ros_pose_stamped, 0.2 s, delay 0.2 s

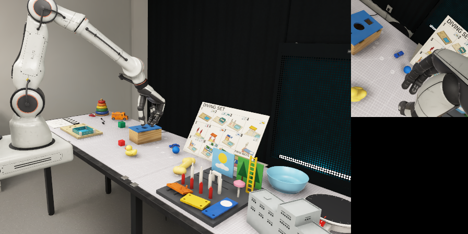R 560 -122 207, -14 1 -99, 99 0 -14, 26, tips 21 43 177, 34 90 178, 9 90 178, -14 57 94, -30 55 84. Base. Camera -280 -1204 587, 67 70 -25, 73 -68 3
pose: {position: {x: 0.5601, y: -0.1215, z: 0.2072}, orientation: {x: -0.706, y: -0.705, z: 0.047, w: 0.054}}
gripper: {position: 0.0261}
thumb: {thumb_x: 0.0211, thumb_y: 0.0429, thumb_z: 0.1769}
index: {index_x: 0.0340, index_y: 0.0904, index_z: 0.1782}
middle: {middle_x: 0.0090, middle_y: 0.0902, middle_z: 0.1778}
ring: {ring_x: -0.0138, ring_y: 0.0569, ring_z: 0.0938}
little: {little_x: -0.0301, little_y: 0.0552, little_z: 0.0844}
base: {forward: 0.0000, left: 0.0000, turn_left: 0.000}

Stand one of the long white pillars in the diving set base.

pose: {position: {x: 0.5651, y: -0.2248, z: 0.1972}, orientation: {x: -0.706, y: -0.705, z: 0.043, w: 0.046}}
gripper: {position: 0.0260}
thumb: {thumb_x: 0.0211, thumb_y: 0.0428, thumb_z: 0.1761}
index: {index_x: 0.0340, index_y: 0.0904, index_z: 0.1781}
middle: {middle_x: 0.0089, middle_y: 0.0906, middle_z: 0.1778}
ring: {ring_x: -0.0139, ring_y: 0.0569, ring_z: 0.0938}
little: {little_x: -0.0305, little_y: 0.0554, little_z: 0.0843}
